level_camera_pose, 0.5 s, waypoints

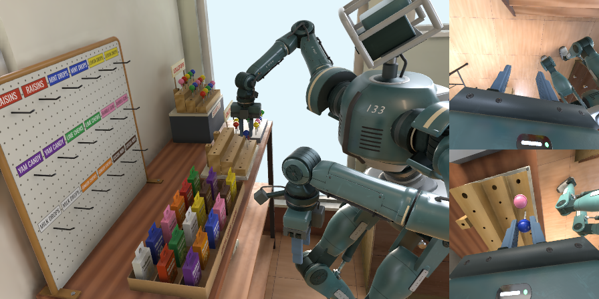R 35 577 1309, -4 100 1, 97 5 -23, 24. L 121 562 625, 0 100 0, 42 0 91, 53. Base. Camera 686, -4 44 90, 100 9 0
R509644577496600501597505477024 L530640406500600500542500591053 B500500500

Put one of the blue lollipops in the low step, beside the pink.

R509647577496600501597505477021
